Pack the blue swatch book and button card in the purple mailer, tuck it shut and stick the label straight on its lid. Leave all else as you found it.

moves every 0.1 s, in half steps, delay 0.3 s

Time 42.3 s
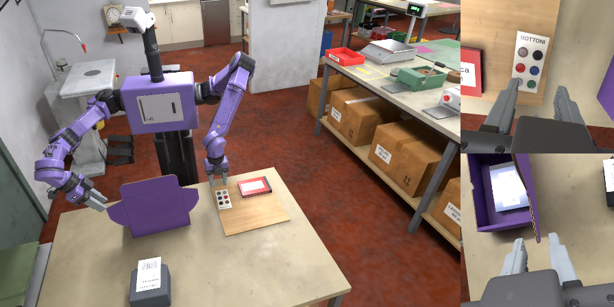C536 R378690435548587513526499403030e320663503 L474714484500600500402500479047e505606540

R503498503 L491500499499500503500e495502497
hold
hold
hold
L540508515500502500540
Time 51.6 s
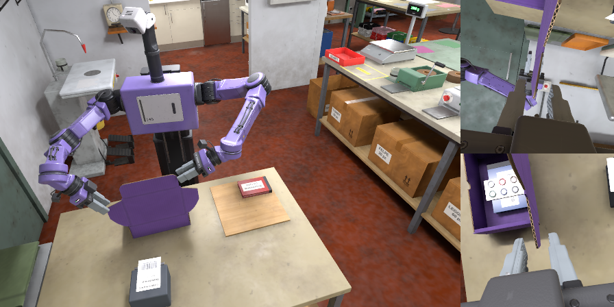C536 R380695435548587513526500404030e320665503 L443675453411537476526500404030e523628539

hold
L500500500500500500500
R500500500
R502500499500502500500 L501502502482500495500
R505500503500506500500 L502504508452504488500
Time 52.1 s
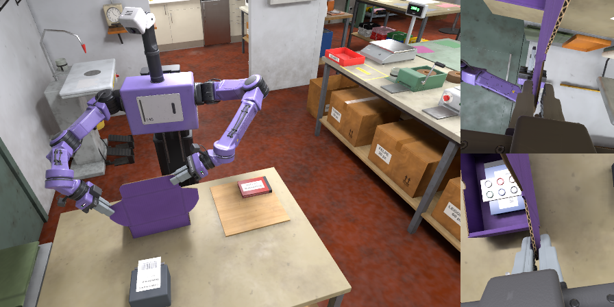C536 R382699436548587513527500404002e320666503 L438677452411538476526500403002e521629537

R506500505500508500500 L504506511425508481500
R508500506500510500500 L507512515409510478500
R510500505499510498500 L508516512403512478500
R510500505499510498500 L510520512401512478500
R510500505502510499500 L509524508402512480500
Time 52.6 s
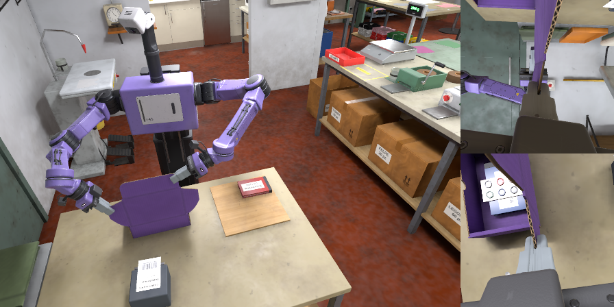C536 R382699436548587512524500403002e320666504 L438677453412537469524478405002e524630540

R509500508502510499500 L510526505402510482500
R511500507502510499500 L511530503402510482500
R511500507501510497500 L512532498401510485500
R509500508501508497500 L511532496401508485500
R506500505501506497500 L507534496401506485500
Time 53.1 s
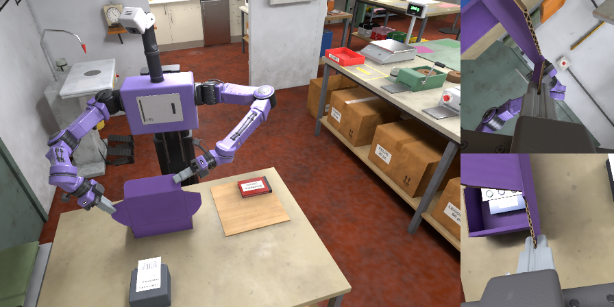C536 R383699437549587508517499401002e317667505 L440681455414521454510419443002e533648547

R503500503 L505532494402502486500
L501532491400500487500e466600498
L501526491417500490500
L500516494448498493500
L499508498
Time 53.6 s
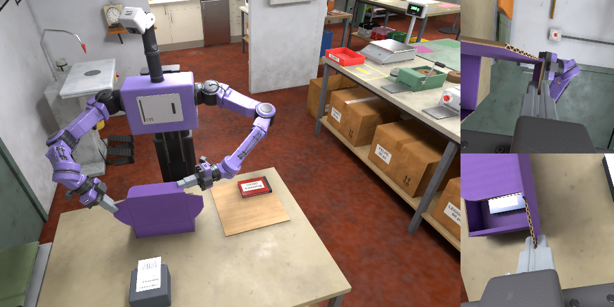C536 R385699438549587505511499401002e315667506 L442688454412496453499401511002e532670550

hold
hold
hold
L499490503530500503500
L497482505557500508538
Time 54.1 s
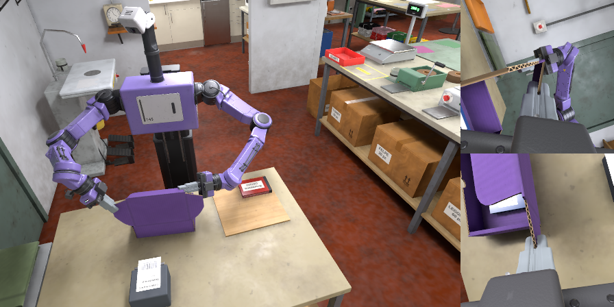C536 R385699438549587505511499401002e315667506 L442691453411483457495412547002e528680549

L498482507554500506500
L499490504530500503500
hold
L507500502502500499500
L538496515508504498500
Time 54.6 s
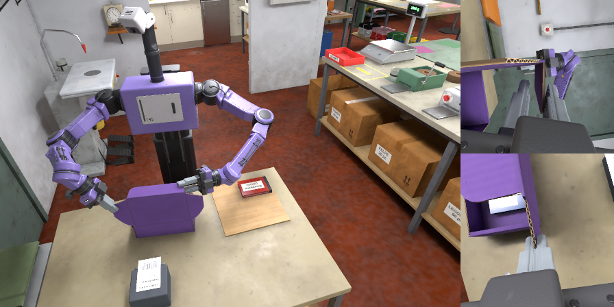C536 R385699439549587505511499401002e315667506 L442689454412491454497403525037e531675550

L570490529512510490500
L575486527496524472500
L561488515473538452490
L542488500454548439500
L536490489448552434500
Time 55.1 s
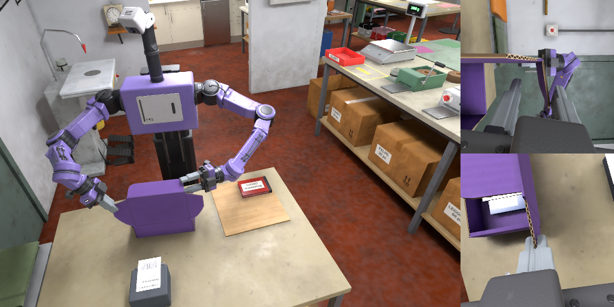C536 R385699438549587505511499401002e315667506 L447688456411495455496402517040e534670553

R500500500 L538490486448554432500
L541490483446554433500e468462439
L541492483446554433500e465464442
L538494480446554433500
L531502478446554433500
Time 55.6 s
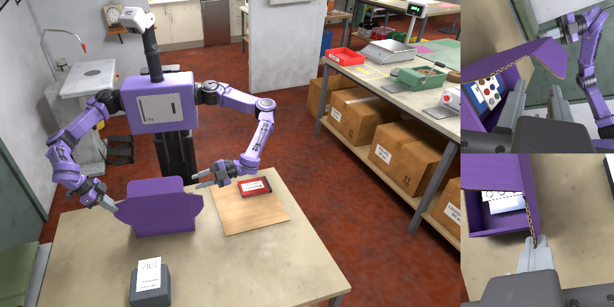C536 R385699439549587505511500401002e315667506 L458686457405524482470418550030e533660547

L524512476445552431500
L513524473448552432500
L506530471448550434500
L500528473458542446500
L498522480469532461500
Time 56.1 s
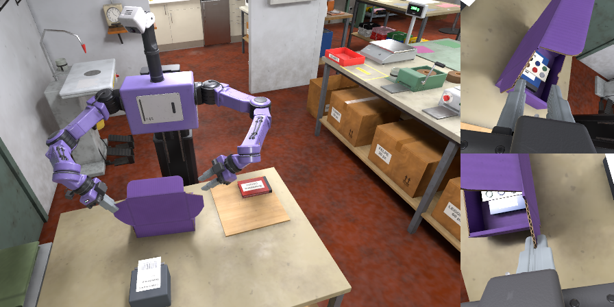C536 R385699439549587505511500401002e315667506 L465685453423564499468463587030e525652535

L498512488483518478500
hold
hold
hold
L485522498
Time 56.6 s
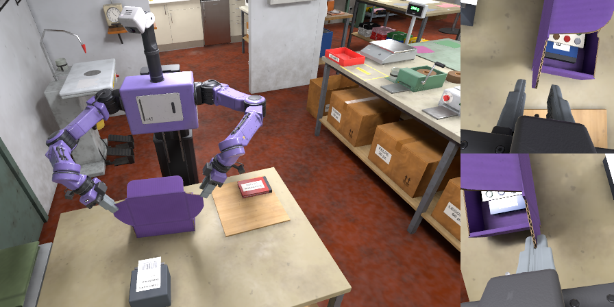C536 R385699439549587505511500401002e315667506 L466691448449586496489498599030e520648530

L474542498e494522494
L470550499e494528495
L477540499
L487522500
L494510500498498501470
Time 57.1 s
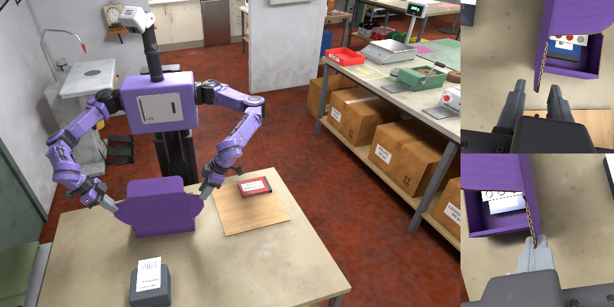C536 R385699439549587505511500401002e315667506 L464694447450587495489500599030e519649529

hold
hold
L500498500500500500500
hold
hold
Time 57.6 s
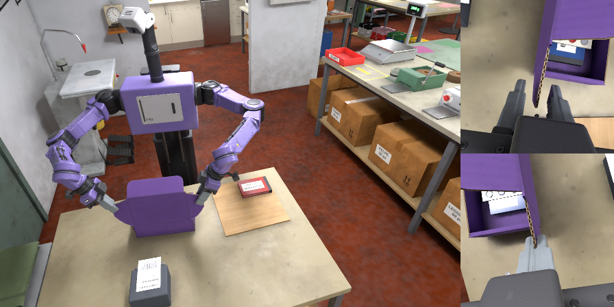C536 R385699439549587505511500401002e315667506 L461699447450586494489500599030e519652529

R501500502502506499500 L499500503500496500500
R502500512500530500500e469510520 L495500512500470500500
R501500523500558500500e444508534 L493500523500440500500
R504500532499580498500e430508545 L487500531500420500500
R509500537499588498500e438498542 L482500535502412499500
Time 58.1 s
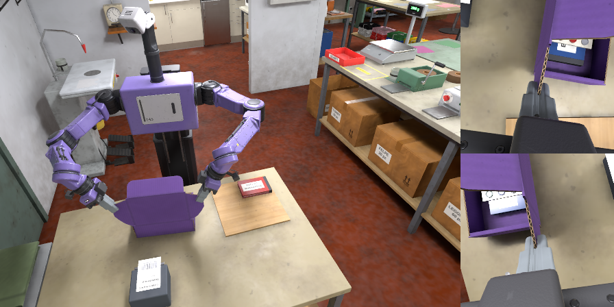C536 R385699439549587505510500401002e315667506 L461699447450587494488500599002e519652529

R513500536502590499500e455490531 L478500530503410501500
R518500532502590499500e470486520 L475500527503410501500
R522500529500590500500e492484502 L472500523502412499500
R525500526500590500500e511486488 L469500520502412499500
R528500523500588500500e533482471 L467500514502412499500
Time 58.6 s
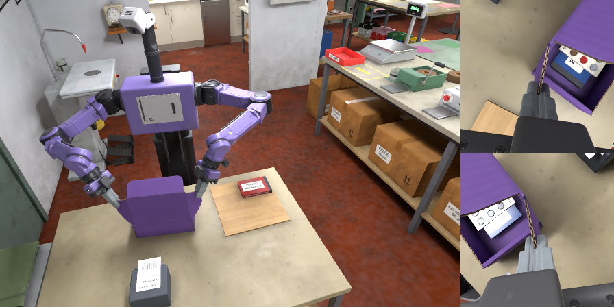C536 R386699445546586479458500409002e303668514 L459699453461586469439501579002e528647539

R531500518500588500500e552482459 L465500509501412502500
R535500512500588500500e565484453 L465500502501412502500
R533502513496584499500e571480453 L465502502496416501500
R522514525475560495500e539502477 L474516518475440499500
R507530542449530491500e492526509 L485530538448470495500e485502486
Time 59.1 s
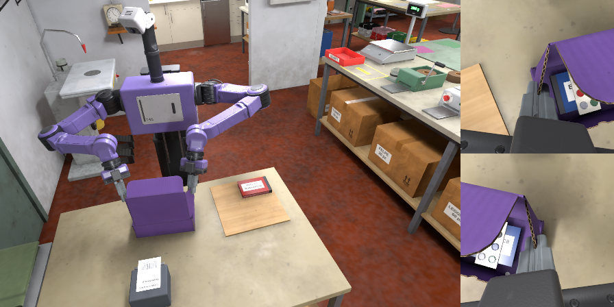C536 R391699450522586455410500456002e305664512 L452699457489587451403501523002e523638536

R496544554430508490500e466552532 L492544555429492493500e504532492
R492550557424500492500e468564537 L495552558424498492500e498556480
R494556548422500493500 L494558550422500493500e479578465
R493558540426500491500 L493560540426500491500e468600458
R496542528448500493500 L494544527448500495500e471578467
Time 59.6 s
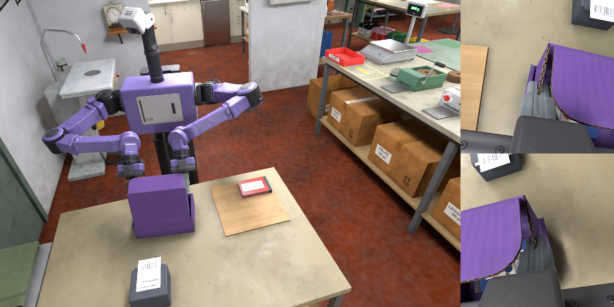C536 R395703456505572430400502494002e310667509 L447703462511572431401500484002e515634529

R499522517 L496524516472500498500e482546483
L498506507e492514494
R501500502498500501500 Le499502498
hold
R500500500
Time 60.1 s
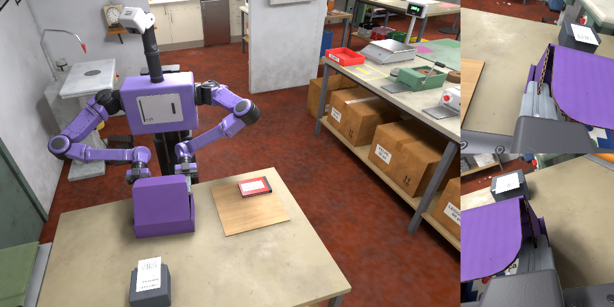C536 R394713464508533406400504493002e308679514 L446712470513533407401496485002e510649522

hold
L500500500500500500514
hold
hold
hold
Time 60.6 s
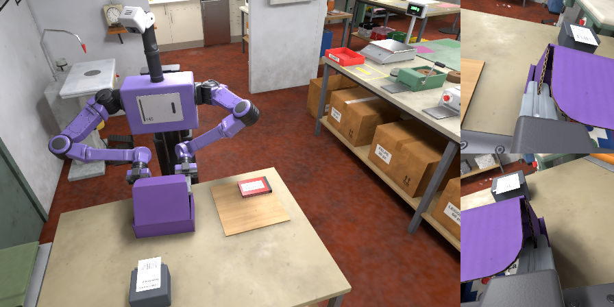C536 R394713465508533406400503493002e308679514 L446713470513533406401496485002e510650522

L501498504
L497492524
L496488549
L500488567502496499500
L512494567506492498500e527546521
L538494547512478498500e539552530
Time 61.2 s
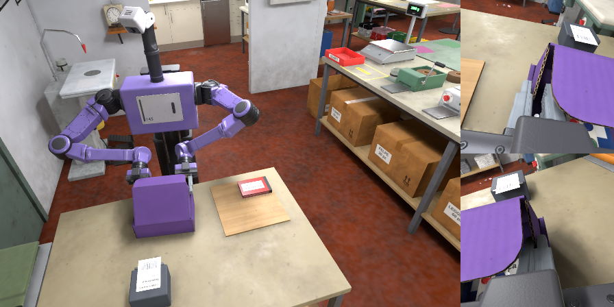C536 R394713465508533406400503493002e308679514 L446712471513533406401496485016e510650522

L561494523520470496500e542534535
L559482494540484486500e545476536
L539472477558508478500e542424539
L520460469574526475500e538398541
L508452472576536476500
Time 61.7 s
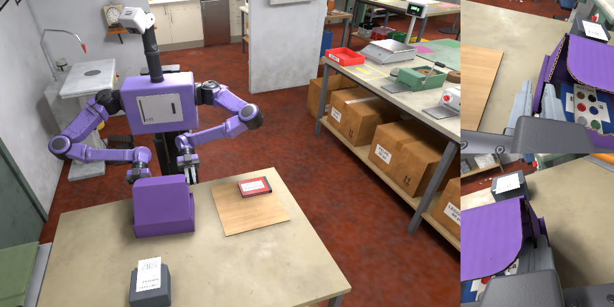C536 R394713465508533406400503493002e308679514 L451710483522538410403498475016e516657527

L501444477571546474500
L496440480563556474500
L493436485556566472500e509462522
L489434491552570473500e499474509
L486436494550572472500
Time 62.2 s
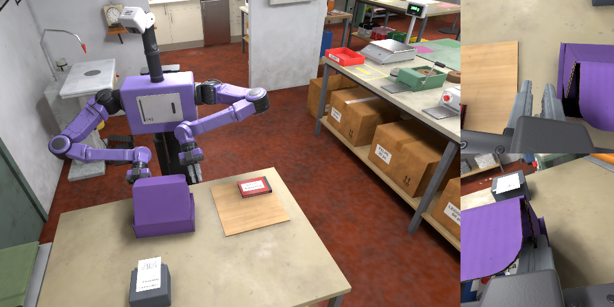C536 R394713465508533406400503493002e308679514 L457703478521572434403525496016e523641535

L479442494548572473500
L455458489543576476500
L426476485538580482540e441492445
L398496481533584486540e424506429
L381512480530584489540e411520423
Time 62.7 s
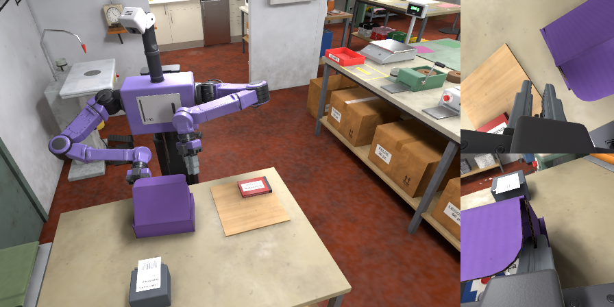C536 R394713465508533406400503493002e308679514 L454689475511590459423534553016e522633536

L383524482527576492516e409528428
L394532483522564495500e412530439
L418538486514540498500e430528457
L438544490e449528470
L460540493500506500500
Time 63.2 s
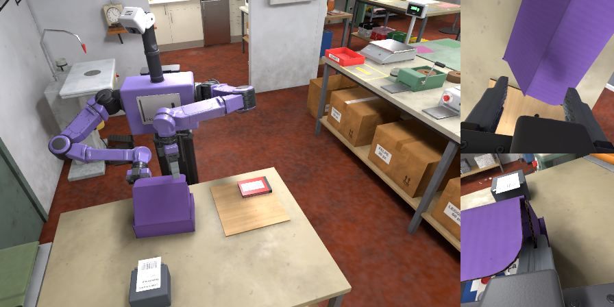C536 R394713465508533406400503493002e308679514 L434688472504598479472521594072e506634523

L475530495
L489516497
L496508499
hold
hold
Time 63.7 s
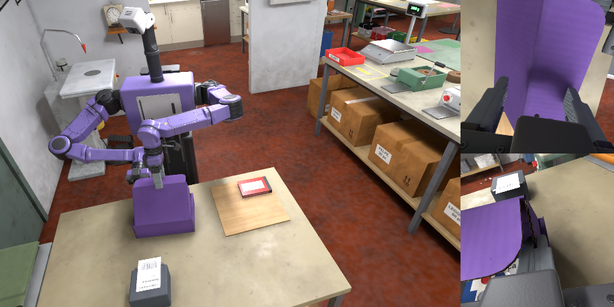C536 R394713465508533406400503493002e308679514 L421696470502599485490515598072e495639516

hold
R500498500499500498514
hold
L500500500
hold
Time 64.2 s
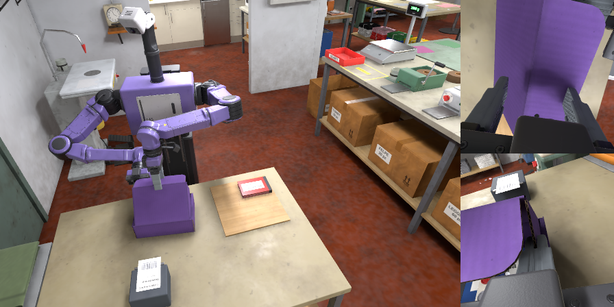C536 R394713465508533406400503493002e308679514 L420696469502599485490515598072e494640516

R501500504
R499494525
R494488550
R484488564501504502500
R471492561505510503500
R450496536510522505500
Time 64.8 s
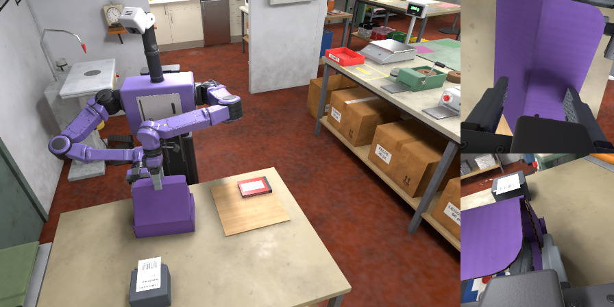C536 R394713466508533406400504493016e308679515 L420697469502599485490515598072e494640516

R433494506519530509500
R433494475536514520500
R442492455554490527500e447430512
R450490446566470532500
R458490444568460531484
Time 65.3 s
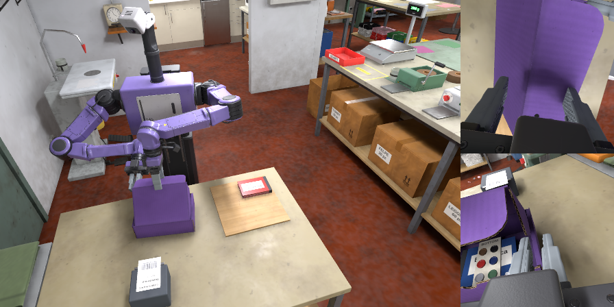C536 R387711476498538407400502503016e305683519 L420696469502599485490515598072e494640516

R481494431554444527500 L501504502
R507504414541428523500e483462505 L499510504
R524512401531414518500e504484492 L499514504
R528518395526410515500e519496480 L499516504
R526518396523408514500e537498463 L499516504
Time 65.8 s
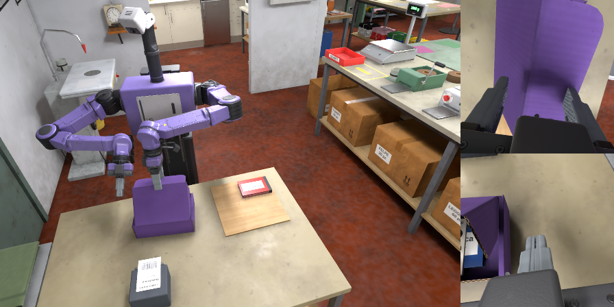C536 R377710465501573431404482481000e295667521 L420696469502599485490515598072e494640516

R527518397523408514500e557504449 L500516506
R538522407521408514500e584510434 L500514506
R557528420521412512500e608516429 L500514506
R593540448516420510500e627522431 L501514504
R626550474510428505500e640528440 L499516504
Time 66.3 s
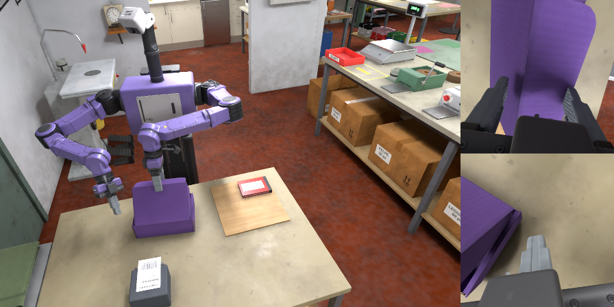C536 R381713443527587458438482423000e299665516 L420700471502599485490515598072e495641515

R649556496506434505500e651530453 L500516506
R651558508503440503500 L500516506
R625548520503458503500 L502516506
R594536527501478502500 L501518504
R569524535 L499518504
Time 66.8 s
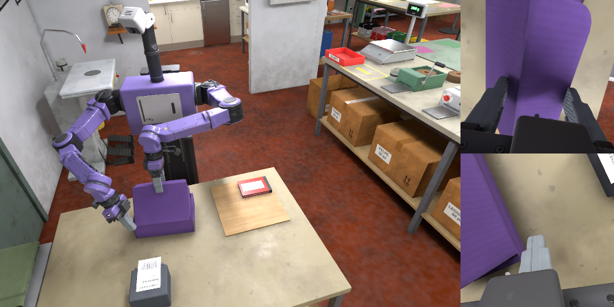C536 R401720431538592488492490401000e326669502 L420702472502599485490516598073e495642515

R556516539 L497518505
R537510531 L498526501
R517506516 L500534494e499526496
Re503508501 L504540484
L503538476
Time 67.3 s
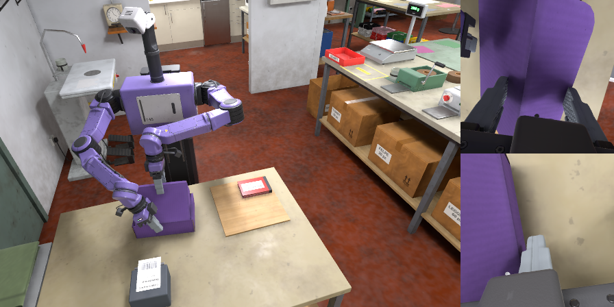C536 R422727437539592496511491401000e343671499 L420706473502599484490516598073e495644515

L505536469
L504532465
L503530476
L503526489
L500522506
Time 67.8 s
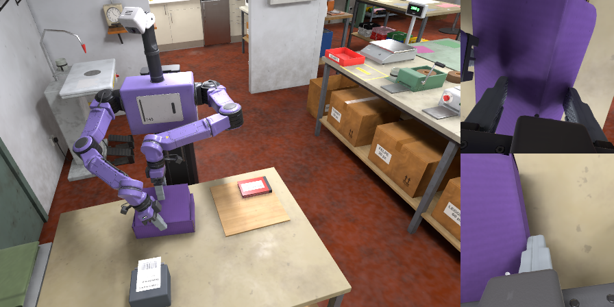C536 R424728439538592496510491401000e344672500 L420712470502599485490515598073e494649514

L500518515
L500514515
hold
L500504506
hold
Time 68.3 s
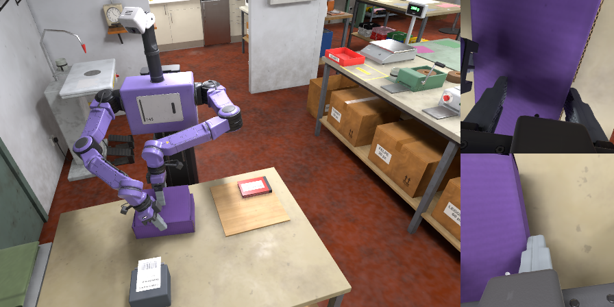C536 R425728439538592496510491401000e344672500 L420717468502599484490516598074e494651514

hold
R500500500 L499504503502500499504
L499506504
L500510506
L499512509
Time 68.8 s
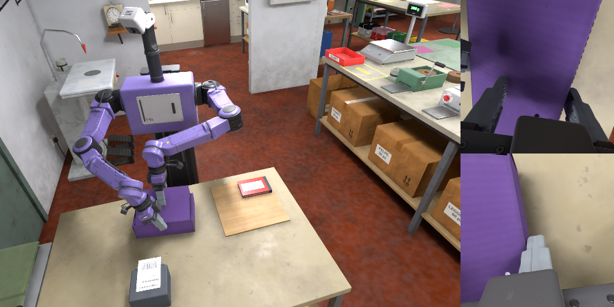C536 R424728439538592496511491401000e343672500 L420718469502599484490516598074e494651514

L499516511
L500520513
L499520511503500501505
L499516509
L500516506
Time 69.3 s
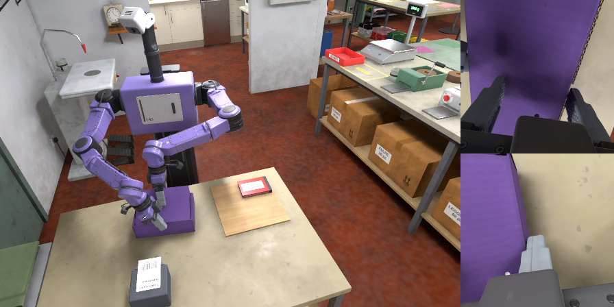C536 R424728439538592496511491401000e343672500 L420719470502599483490517598079e494651514

L500516506e498512501
L500518506e503514501
L500518506e500512500
L499516504e500512500
L499516504
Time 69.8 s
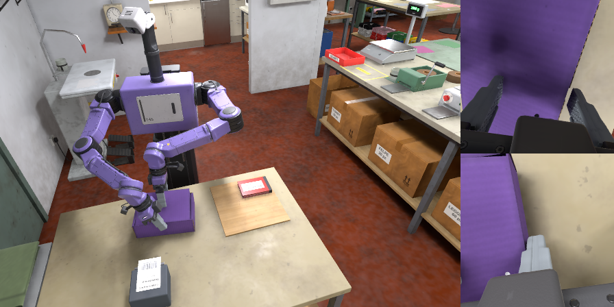C536 R424728439538592496511491401000e343672500 L420722471502599483490517598084e494652514

L499518504
L501518504
L501518504
hold
L501510502
